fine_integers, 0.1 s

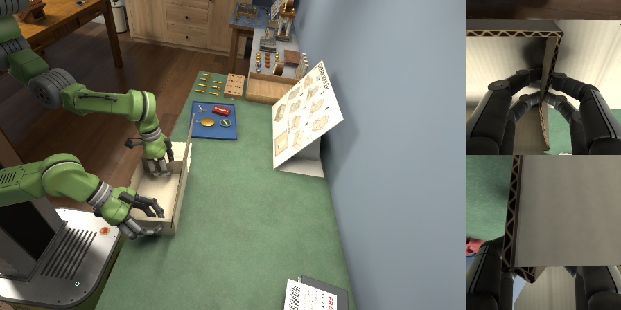R 548 -119 869, 74 2 -67, -3 100 -1, 5, tips 18 -12 144, 18 9 143, -18 10 143, -18 -10 144. L 510 94 845, 20 0 -98, -6 100 -1, 0, tips 18 5 145, 18 -7 145, -18 -6 144, -18 6 144. Base. Camera 716 -446 1495, 1 71 -70, 99 10 12
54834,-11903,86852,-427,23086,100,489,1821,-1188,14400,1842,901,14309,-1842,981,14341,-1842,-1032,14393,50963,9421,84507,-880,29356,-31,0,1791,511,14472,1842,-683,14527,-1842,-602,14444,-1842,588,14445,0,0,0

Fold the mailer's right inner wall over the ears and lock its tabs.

54895,-11831,86481,-425,23098,116,0,1822,-507,14069,1842,301,14109,-1842,-19,13941,-1842,168,13893,50942,9461,84242,-836,29318,-13,0,1788,-2385,12554,1842,3531,11316,-1842,3700,10846,-1842,-3807,10610,-3,-1,2
